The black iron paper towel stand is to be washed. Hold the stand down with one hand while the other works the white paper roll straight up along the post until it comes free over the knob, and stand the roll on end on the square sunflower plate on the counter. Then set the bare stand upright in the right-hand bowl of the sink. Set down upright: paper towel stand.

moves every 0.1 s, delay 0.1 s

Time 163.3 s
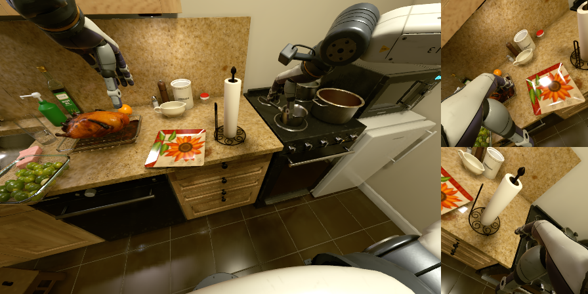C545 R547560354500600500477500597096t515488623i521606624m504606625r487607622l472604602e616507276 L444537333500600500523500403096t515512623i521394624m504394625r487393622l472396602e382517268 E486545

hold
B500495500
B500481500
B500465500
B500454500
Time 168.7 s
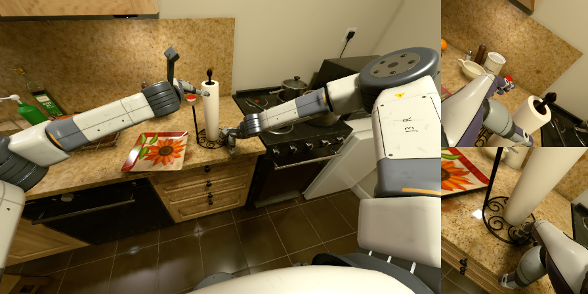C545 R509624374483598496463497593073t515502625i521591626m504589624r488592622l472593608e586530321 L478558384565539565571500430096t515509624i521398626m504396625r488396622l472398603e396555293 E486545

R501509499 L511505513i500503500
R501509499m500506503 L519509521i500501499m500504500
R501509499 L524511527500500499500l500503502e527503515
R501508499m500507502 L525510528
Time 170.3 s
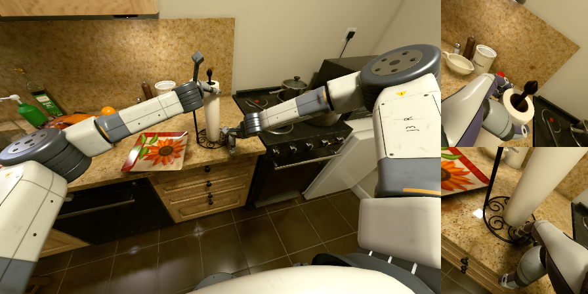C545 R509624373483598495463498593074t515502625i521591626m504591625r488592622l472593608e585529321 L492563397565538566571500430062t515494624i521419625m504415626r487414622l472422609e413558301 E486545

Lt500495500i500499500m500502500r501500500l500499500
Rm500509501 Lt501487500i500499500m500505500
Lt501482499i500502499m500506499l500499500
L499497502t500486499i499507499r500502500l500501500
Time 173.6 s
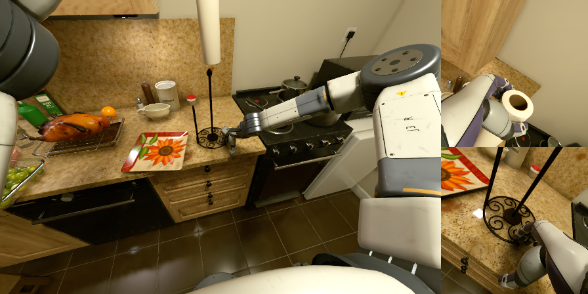C545 R509624373483598495463498593074t515502625i521591626m504591625r488592622l472593608e585529321 L492475398565538566571500430051t515487624i521422625m504420625r488419622l472421609e443505291 E486545

hold
L499501503
hold
R500500501 L494501501
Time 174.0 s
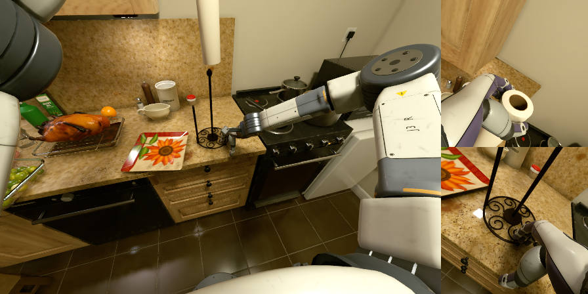C545 R509624373483598495463498593074t515502625i521591626m504591625r488592622l472593608e585529321 L492475398565538566571500430051t515487624i521422625m504420625r488419622l472421609e443505291 E486545

R501491501 L485501497
R503479499499500499500m500504501 L470501492e462497495
R508468495500501498500m500494500 L457501486e449499491
R517462489500502497500m500492499e521478480 L450506480500500500500e441504489
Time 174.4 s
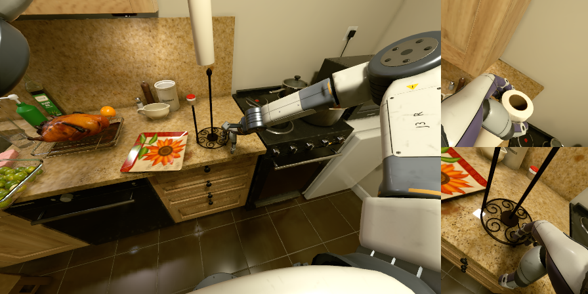C545 R511616372484599494464500593078t515502625i521591626m504598627r488592622l472593608e586521316 L481476394565538566571500430051t515487624i521422625m504420625r488419622l472421609e429504288 E486545

R527460483500503496500m500493499e532482474 L451515480499499501500e441510488
R535461481500504496500 L456526484499498501500t500488499m501504499e445514487
R539461482501504495500 L461535488499498501500e449518486
R538462481501504495500 L462539488499497501500e454520485
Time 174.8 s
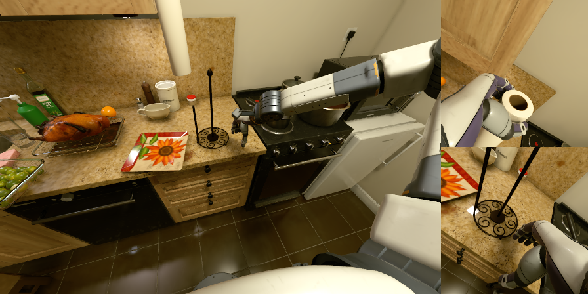C545 R524599365490599496469500595074t515502625i521591626m504591626r488592622l472593608e599514304 L462485388563539567573500432051t515487624i521422625m504420625r488419622l472421609e405510283 E486545

R537460480501504495500 L462539487499497501500e458521484
R537460480500504494500 L462540486499497501500e461521482
R537461481500504494500 L463540487499497501500
R532467484500504495500 L464539488499497501500
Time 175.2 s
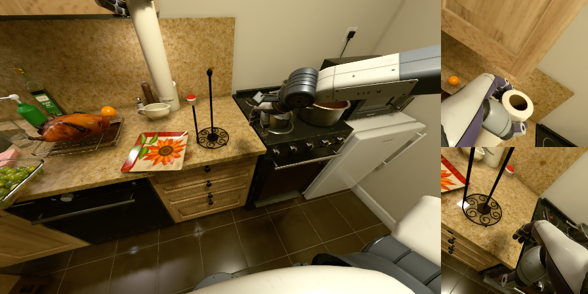C545 R539583357496600498474501597074t515502625i521591626m504591626r488592622l472593608e613510288 L446502383559540570576501435050t515487624i521422625m504420625r488419622l472421609e388519276 E486545

R525475487500503496500 L463540488498497501500
R516484492 L465542489499497500500e472522478
L469545490499497500500e475522479
L475549492e479524482
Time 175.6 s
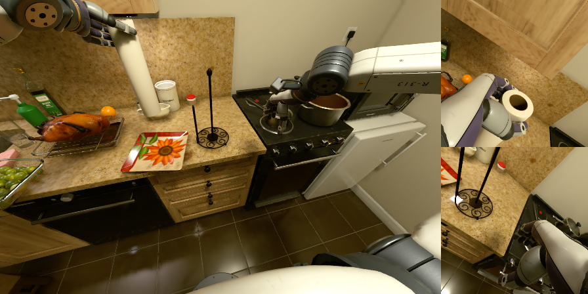C545 R547575353499600498477502597074t515502625i521591626m504591626r488592622l472593608e618512280 L431520378555542572579500439050t515487624i521422625m504420625r488419622l472421609e376529267 E486545

L484551495499499501500e484524487
L491555498e488526492
L497555499e491525495
L499553500e494525498
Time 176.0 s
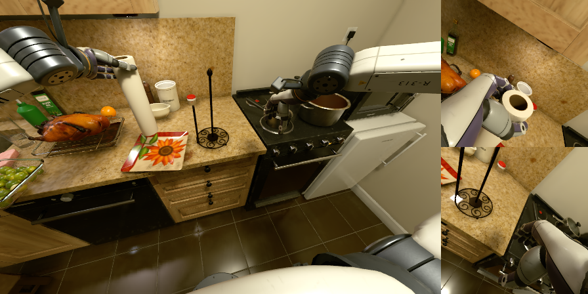C545 R547575353500600498477502597074t515502625i521591626m504591626r488592622l472593608e618512280 L426542377554543572580501440050t515487624i521422625m504420625r488419622l472421609e370539263 E486545

L500546500e496521499
L500538500e497517499
L500530500e498513499
L500521500
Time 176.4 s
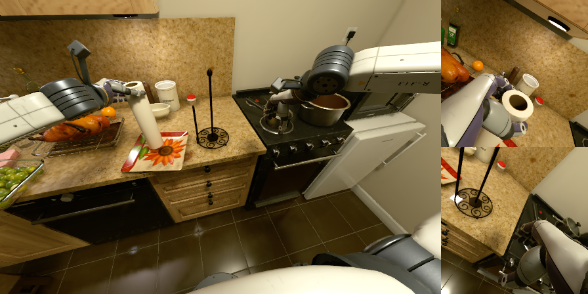C545 R547576353500600498477502597074t515502625i521591626m504591626r488592622l472593608e618512280 L426559377554543572580500440050t515487624i521422625m504420625r488419622l472421609e369547263 E486545

hold
hold
L500500499
hold
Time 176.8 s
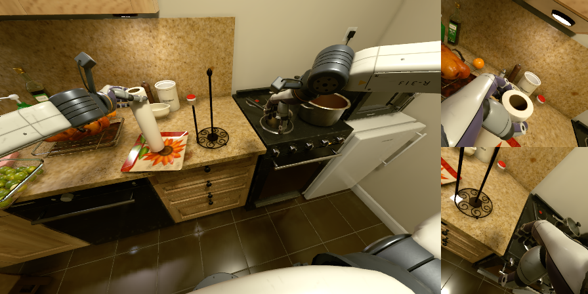C545 R547575353500600498477502597074t515502625i521591626m504591626r488592622l472593608e618512280 L426561377554543572580501440050t515487624i521422625m504420625r488419622l472421609e369548263 E486545

L500502500
L500505500
L500508499501500500500
L500509498
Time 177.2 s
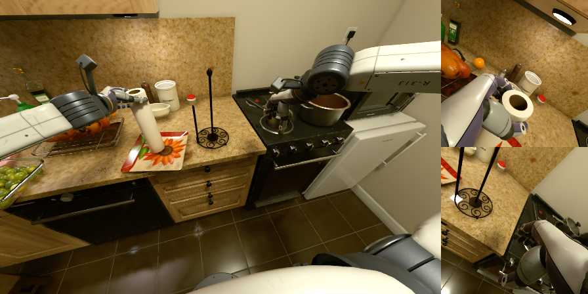C545 R547575353500600498477502597074t515502625i521591626m504591626r488592622l472593608e618512280 L426563377554543573580501440050t515487624i521422625m504420625r488419622l472421609e369549263 E486545

L500507499t500494500i500503500m500502500
Lt501500500i500501500m500501500r500501500
Lt500502500i500498500m500498500r500498500l500498500
Lt499504500i500496500m500496500r500495500l500495500
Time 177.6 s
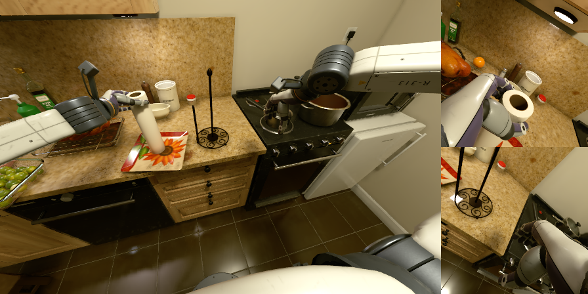C545 R547575353500600498477502597074t515502625i521591626m504591626r488592622l472593608e618512280 L426565376554542573580501440053t516489624i521421625m504420625r488419622l472421609e368551263 E486545

Lt499509500i500488500m500489500r500489500l500488499
Lt499520499i500478500m500479500r500483500l500481495
Lt500516500i500484501l500485495
Li500493500m500490499r500490499l500491496
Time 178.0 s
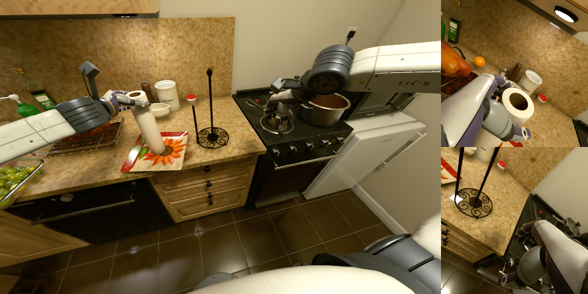C545 R547575353500600498477502597074t515502625i521591626m504591626r488592622l472593608e618512280 L426565376554542573580501440092t515507624i521400626m504400626r488402622l472402605e368551262 E486545

Lt500502500i500498500
hold
L499495499
L498487496
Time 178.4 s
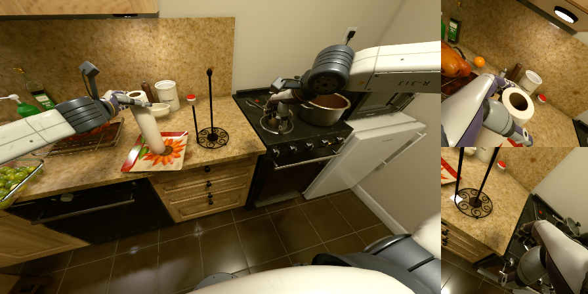C545 R547575353500600498477502597074t515502625i521591626m504591626r488592622l472593608e618512280 L426564376554542573580501440096t515509624i521398625m504398625r488397621l472399604e368550262 E486545

L495475493
L493464491e497482491
L494456490501500499500e497477489
L498454491
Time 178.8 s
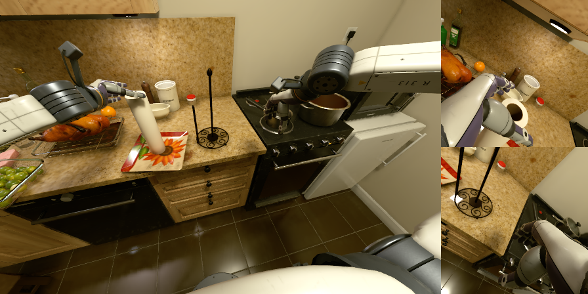C545 R547575353500600498477502597074t515502625i521591626m504591626r488592622l472593608e618512280 L424551373554541573580501440096t515509624i521398625m504397625r488397621l472399604e367544259 E486545

L510462497503500498500t500488500i500510500m500513500r500513500l500505503
L528473506506500496500
L542489514507500494500t500490499i500509499m500513500r500512500l500506503
L547500519508500493500t500490499i500509499m500512500r500512500l500508503e521507536
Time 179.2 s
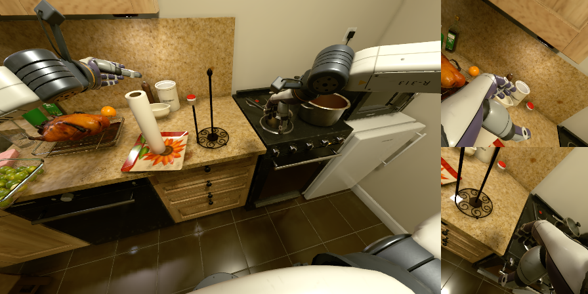C545 R547575353500600498477502597074t515502625i521591626m504591626r488592622l472593608e618512280 L434538374556533576580501440072t515497624i521409626m504411625r488410621l472404607e371541265 E486545

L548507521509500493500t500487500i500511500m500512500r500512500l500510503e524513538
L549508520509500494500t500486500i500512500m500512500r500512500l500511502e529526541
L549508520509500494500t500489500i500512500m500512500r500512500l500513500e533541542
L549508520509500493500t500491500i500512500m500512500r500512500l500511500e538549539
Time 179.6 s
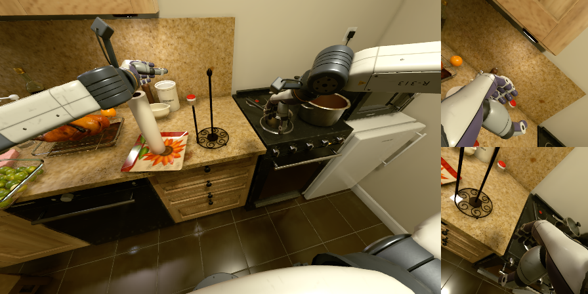C545 R547575353500600498477502597074t515502625i521591626m504591626r488592622l472593608e618512280 L454541383559519579580501440042t515482624i521423625m504426625r488426621l472419610e383551281 E486545

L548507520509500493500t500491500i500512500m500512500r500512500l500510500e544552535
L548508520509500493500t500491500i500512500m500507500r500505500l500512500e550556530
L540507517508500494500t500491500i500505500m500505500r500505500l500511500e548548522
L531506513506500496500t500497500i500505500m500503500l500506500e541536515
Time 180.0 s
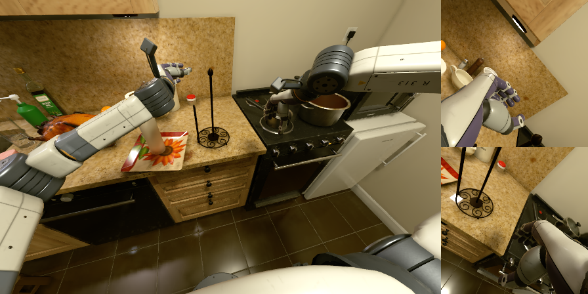C545 R547576353500600498477502597074t515502625i521591626m504591626r488592622l472593608e617512280 L473543390560504580580500440019t515471624i521437625m504437625r488436622l472434609e402572293 E486545

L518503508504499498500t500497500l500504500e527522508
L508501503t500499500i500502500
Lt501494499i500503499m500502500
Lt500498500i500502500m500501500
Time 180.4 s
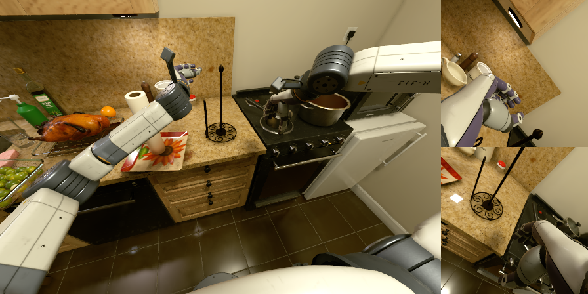C545 R547575353500600498477502597074t515502625i521591626m504591626r488592622l472593608e618512280 L478544392560500580580500440013t515468624i521440625m504440625r488439622l472437609e409577295 E486545

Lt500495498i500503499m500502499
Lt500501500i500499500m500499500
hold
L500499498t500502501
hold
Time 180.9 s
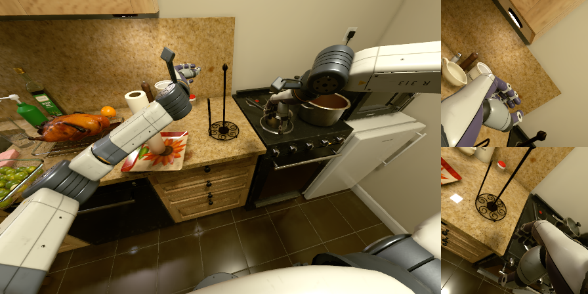C545 R547575353500600498477502597074t515502625i521591626m504591626r488592622l472593608e618512280 L478544392560500580580500440011t515466624i521440625m504440625r488439622l472438609e409577295 E486545

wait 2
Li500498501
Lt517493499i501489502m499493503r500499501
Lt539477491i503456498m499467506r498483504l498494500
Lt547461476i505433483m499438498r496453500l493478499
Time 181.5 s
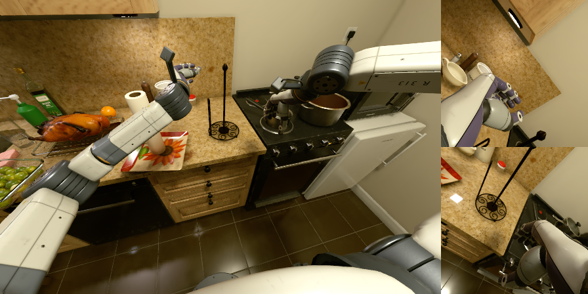C545 R547575353500600498477502597074t515502625i521591626m504591626r488592622l472593608e618512280 L478543392560500580580500440014t526463624i521432627m504435627r488437622l472437609e409577295 E486545

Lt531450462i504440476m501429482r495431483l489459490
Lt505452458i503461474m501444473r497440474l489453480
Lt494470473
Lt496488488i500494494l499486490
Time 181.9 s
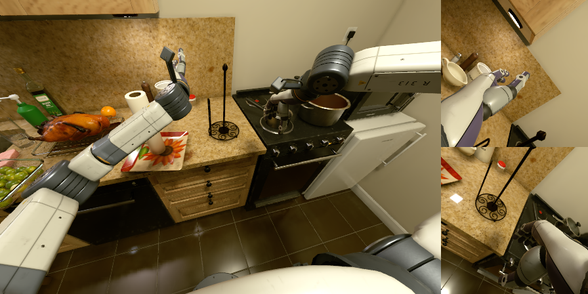C545 R547575353500600498477502597074t515502625i521591626m504591626r488592622l472593608e618512280 L478543392560500580580500440033t566406581i527361602m504354610r483363606l460389596e409577295 E486545

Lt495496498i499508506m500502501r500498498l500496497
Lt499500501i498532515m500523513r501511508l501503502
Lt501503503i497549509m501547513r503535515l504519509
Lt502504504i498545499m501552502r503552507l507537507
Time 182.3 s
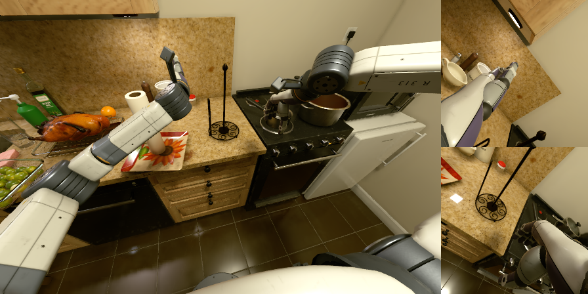C545 R547575353500600498477502597074t515502625i521591626m504591626r488592622l472593608e618512280 L478543392560500580580500440011t561399576i525381612m504365615r483366606l460385593e409577295 E486545

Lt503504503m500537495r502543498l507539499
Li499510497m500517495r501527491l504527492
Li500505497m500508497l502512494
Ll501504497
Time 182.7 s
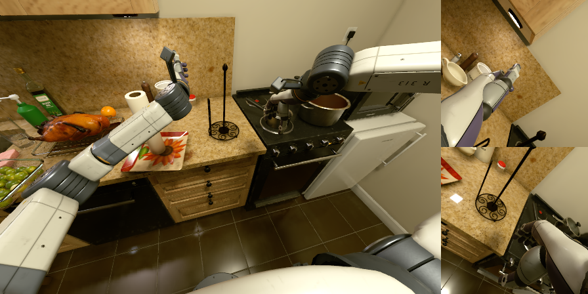C545 R547575353500600498477502597074t515502625i521591626m504591626r488592622l472593608e618512280 L478543392560500580580500440000t564404579i523417607m505412613r486419607l468429593e409577295 E486545

R502500500 L501500501i500502498
R510499502 L506502507m500501499l500501499
R519498505501500500500 L514503516
R532498508 L523506526
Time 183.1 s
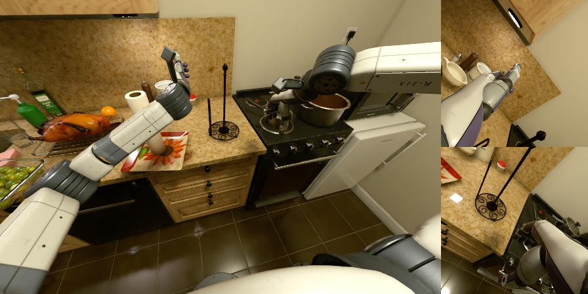C545 R549575354500600498477502597074t515502625i521591626m504591626r488592622l472593608e621514278 L480544394560500580580500440000t564404580i523420605m505416611r486421606l468431591e413577297 E486545

R539498509501501500500 L529507532e534493514
R534499508501501500500 L531508534e538490514
R524499506 L531508535e540487512
R511499503 L531509533500500499500e541477513
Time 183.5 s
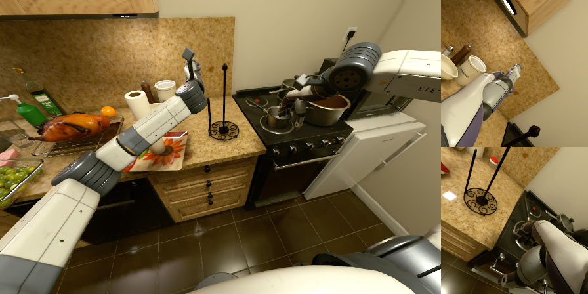C545 R563574357500600500478500597074t515502625i521591626m504591626r488592622l472593608e627525273 L491547407560500580580501440000t564404580i523420605m505416611r486421606l468431591e428574302 E486545

L532508531e540469510
L533506521e539469508
L534505511e538480504
L529503504
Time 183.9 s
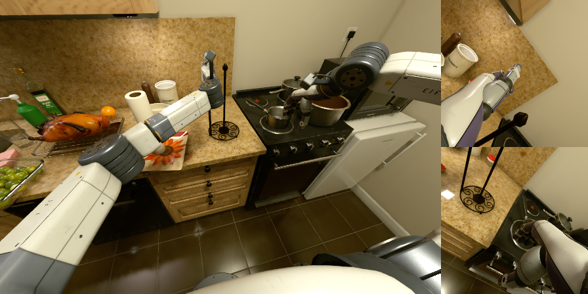C545 R565574357500600500478500597074t515502625i521591626m504591626r488592622l472593608e628525273 L506550417560499580580500440000t564404580i523420605m505416611r486421606l468431591e445563305 E486545

L524502500
L518501498
L515500497
L509500498
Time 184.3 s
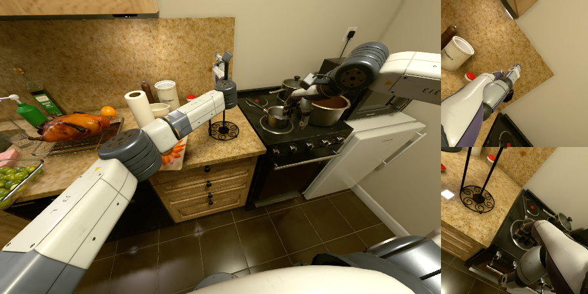C545 R565574357500600500478500597074t515502625i521591626m504591626r488592622l472593608e628525273 L515551418560500580580500440000t564404580i523420605m505416611r486421606l468431591e453562305 E486545

hold
hold
Li499513493m500514492r501514492l501511493
hold
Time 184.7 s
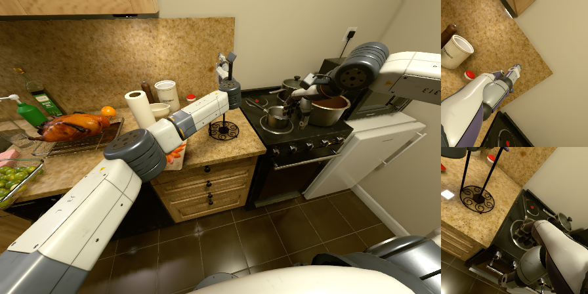C545 R565574357500600500478500597074t515502625i521591626m504591626r488592622l472593608e628525273 L517551417560500580580500440000t564404580i523420604m505417611r486422605l468432591e454562305 E486545

Li500512492m500514492r501513492l501510493
Li500510491m500512490r501511490l501508492
Li500509491m500510490r500509490l501507491
Li500508490m500508489r500508489l500500501
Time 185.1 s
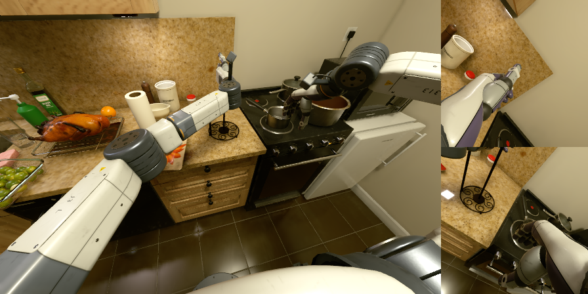C545 R565574357500600500478500597074t515502625i521591626m504591626r488592622l472593608e628525273 L517551417560500580580500440000t564404580i522438592m505437597r488441592l470447579e454562305 E486545

Li500506490m500506489r500506489l500497504
Li500506490m500507488r500506489
Li500499502m500507488r500506488
Lm500507488r500506488
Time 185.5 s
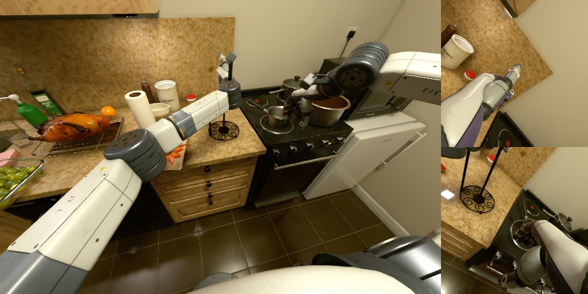C545 R565574357500600500478500597074t515502625i521591626m504591626r488592622l472593608e627525273 L517551417560500580580500440000t564404580i522446580m505446582r488450578l470445582e454562305 E486545

Li500500499m500503495r500502495l500501499
Lt499500500i500501499m501500500r500499500
Lt497499500i500501498m500500499r500499500l500502498
Lt496498500i500501498m500500499
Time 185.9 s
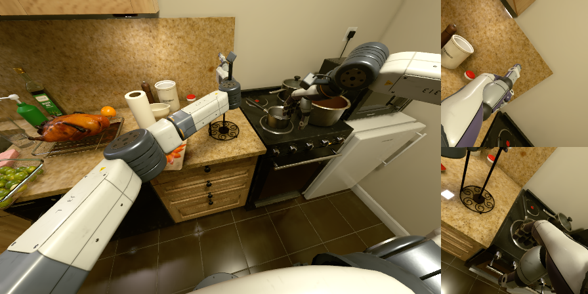C545 R565574357500600500478500597074t515502625i521591626m504591626r488592622l472593608e627525273 L517551417560500580580500440000t564404580i522445583m505450576r488452571l470446581e454562304 E486545

Lt495498499m500500498l500502498
Lt496498499i500501497m500500498r500500499l500502498
Lt497499499i500501497r500500499l500502498
Lt497499499i500501497m500500497r500500498
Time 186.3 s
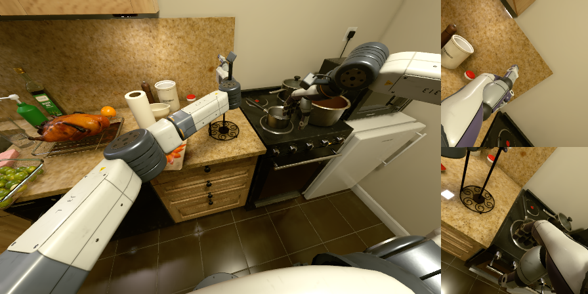C545 R565574357500600500478500597074t515502625i521591626m504591626r488592622l472593608e628525273 L517551417560500580580500440000t558401579i522446581m505450573r488452569l470448578e454562304 E486545

L500499500t497499499i500501497m500500497r500500498
L500496500i500501497m500500497r500500498l501501499
L500492500t498499500m500500497r500500498
L500488500i500501497m500500497r500500498l500501499
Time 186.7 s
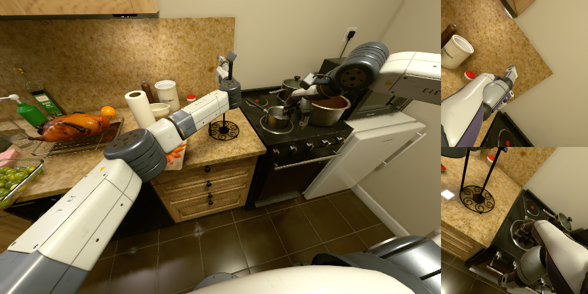C545 R565574357500600500478500597074t515502625i521591626m504591626r488592622l472593608e628525273 L517550417560500580580500440000t555400578i522448578m505450569r488452567l471449577e454561304 E486545

L500485499i500501497r500500498l500501499e499489501
L500477499m500500498r500500498e498479501
Re500499500 L500466498i500500498m500500499r500500499l500501498e498474501
L502461493500501501500i500500498e496476500
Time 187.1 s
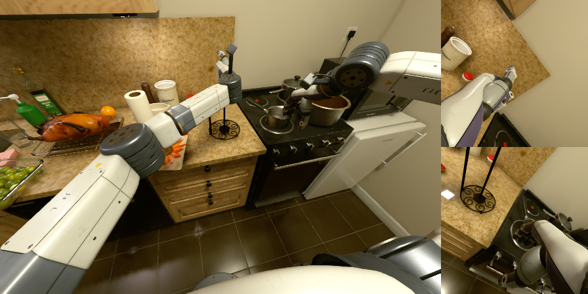C545 R565574357500600500478500597074t515502625i521591626m504591626r488592622l472593608e628525272 L517543417560499580580499440000t554400578i522449575m505451567r488452564l471450576e454554304 E486545

L504463485499502501500i500501497m500500497r500500498e489478500
L507471473499502501500l500501499e480479500
L510479464499503501500i500500497r500500498e474483499
L512486459499504501500i500500497m500500498r500500498l500501499e477491500
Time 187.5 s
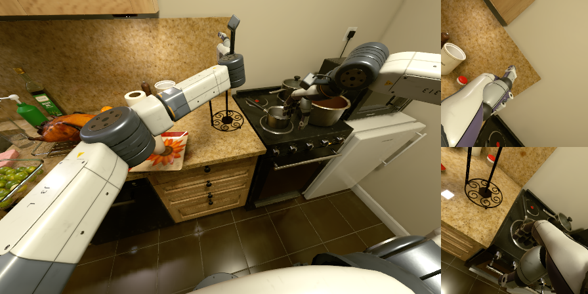C545 R565574357500600500478500597074t515502625i521591626m504591626r488592622l472593608e627525272 L519530409562499579579499438000t554400578i522450572m505452564r488452562l471451574e447547305 E486545

L513488457500504501500m500499498l500501499e479493499
L513488456500505501500i500500497m500499498r500500498e481495499
L514488456500505501500m500499498l500501499e485487498
L513488457499504501500m500499498r500500498e487479496
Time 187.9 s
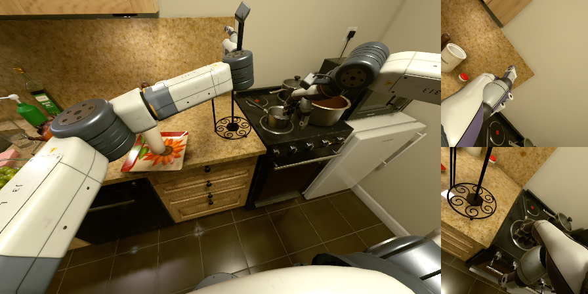C545 R565574357500600500478500597074t515502625i521591626m504591626r488592622l472593608e628525273 L524525391567499575575500433000t554400578i522450569m505452563r488453561l471453573e439544305 E486545

L512489458499504501500i501500498m500499498l500501499e490480496
L513489458499504501500m500499498r500500498e493488497
L513489459500504500500i500500498m500499498l500501499e496491498
L511490465500504500500i500500498m500499498r500500498e498491498
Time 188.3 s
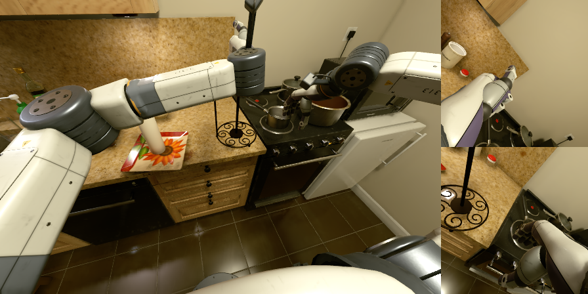C545 R565574357500600500478500597074t515502625i521591626m504591626r488592622l472593608e628525273 L529521373571500571571500429000t554400578i523451568m505453561r488453559l471454572e436538304 E486545

L508492474500503501500i500500498m500499498l500501499e498487497
L504496487i500500498m500499498r500500498e498488497
L501498496i500500498m500499498l500501499
Li500500498m500499498r500499498
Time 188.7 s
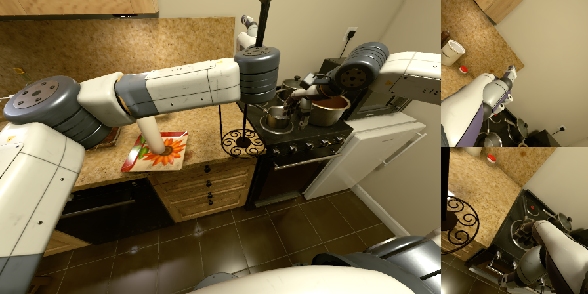C545 R565574357500600500478500597074t515502625i521591626m504591626r488592622l472593608e627525273 L532518365573499569569500427000t554400578i523452566m505454560r488454558l471455571e436534303 E486545

Li500500498r500499498l500500499
Li500500498m500499498l500500499 E503500
L500499499499500501500i500500498 E521497
Li500500498m501499498r499499498l500500499 E551493
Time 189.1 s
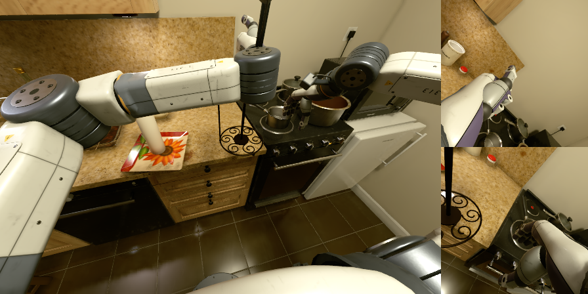C545 R566574357500600500478500598074t515502625i521591626m504591626r488592622l472593608e628525272 L533518364573499568568500427000t554400578i523453565m505454559r488455557l471455570e436534303 E486545

Li500500498 E584488
Li500500497m500499498l500500499 E605486
Lm500499498r500499498l500500499 E607485
Lm500499498 E588488
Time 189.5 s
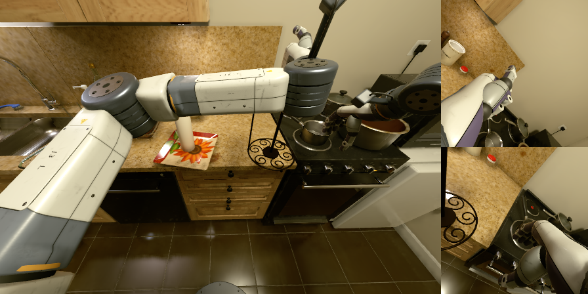C542 R604575326500600500512500599074t515502625i521591626m504591626r488592622l472593608e635526225 L576520344592500540540500408000t554400578i523454564m505455558r487455556l471455569e465535319 E506542

Li500500498l500500499 E555492
Li500500498m500499498r500499498
Ll500500499
Li500499497r500499498l500500499
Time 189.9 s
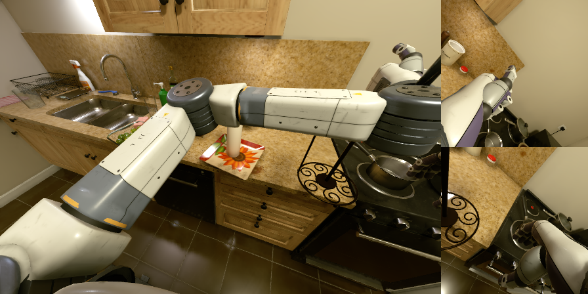C540 R625576297500600500536500593074t515502625i521591626m504591626r488592622l472593608e630527192 L602520322599499516516500401000t554400578i523454563m505455557r487456555l471455568e488536324 E520540

Lm501499498r500499498
Li500500498l500500499
Li500500498r500499498
Li500499498m500499498l500500499
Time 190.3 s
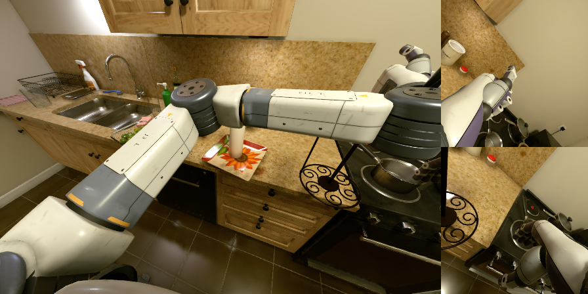C540 R625576297500600500536500593074t515502625i521591626m504591626r488592622l472593608e630527191 L603520321599499516516500401000t554400578i523455562m505456556r488456554l471455566e488536324 E520540

Li500499497r500499498l500500499 B500503500
Lm500499498r500499498 B500508500
Ll500500499 B500514500
Li500499498m500498498r500499498l500500499 B500518500
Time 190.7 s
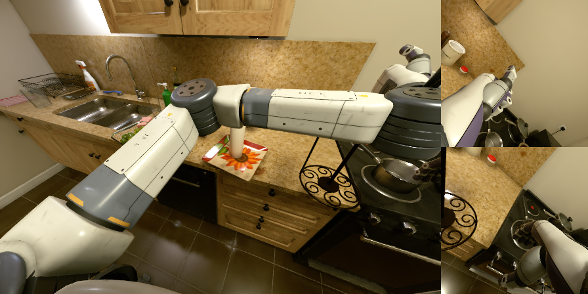C540 R625576297500600500536500593074t515502625i521591626m504591626r488592622l472593608e628527192 L603520321599500516516500401000t554400578i523456560m505456555r488456553l471455565e487536325 E520540

B500524500
Li500499498r500499498l500500499 B500529500
Lm501499498 B500534500
Li500499498r500499498l500500499 B500538500
